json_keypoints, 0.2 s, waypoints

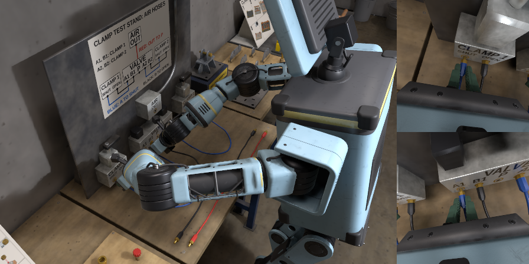R 600 94 71, 61 1 -79, 0 -100 -1, 14. L 600 283 71, 61 -2 -79, 0 -100 2, 14. Base. Camera -71 878 1082, 38 -64 -67, -86 -51 1
{"right": {"points": [526.8, 92.7, 165.9, 600.4, 110.6, 71.3, 600.4, 76.8, 70.9]}, "left": {"points": [526.0, 284.9, 165.6, 599.7, 266.1, 71.3, 599.8, 299.9, 70.7]}, "base": [0.0, 0.0, 0.000]}

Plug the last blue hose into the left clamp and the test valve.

{"right": {"points": [528.9, 92.1, 165.5, 602.9, 103.2, 71.1, 602.9, 83.2, 70.9]}, "left": {"points": [528.1, 284.6, 165.3, 602.1, 272.6, 71.1, 602.2, 292.9, 70.7]}}
